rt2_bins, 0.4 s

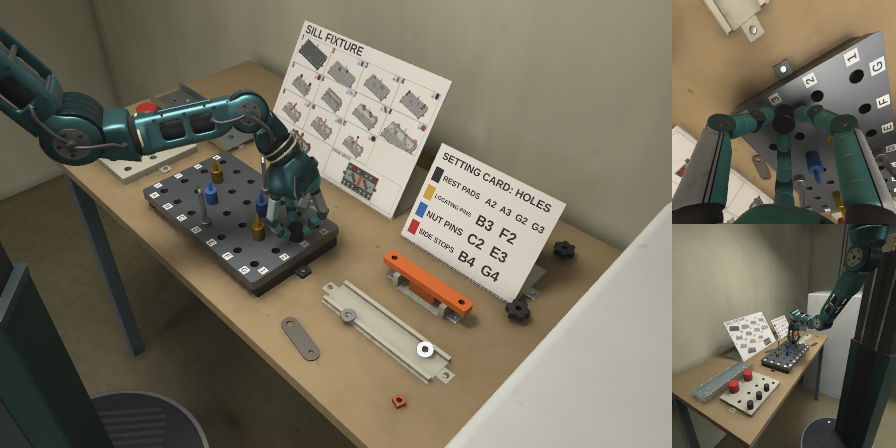R 131 -497 75, 0 -1 -100, 35 94 -1, 29, tips 0 -22 152, 20 11 153, -20 12 153. Base. Camera -673 -492 776, 75 -8 -66, -9 -100 1

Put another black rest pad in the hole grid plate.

0 163 156 162 137 134 130 186 128 126 128 130 129 128 126 129 128 128 128 128
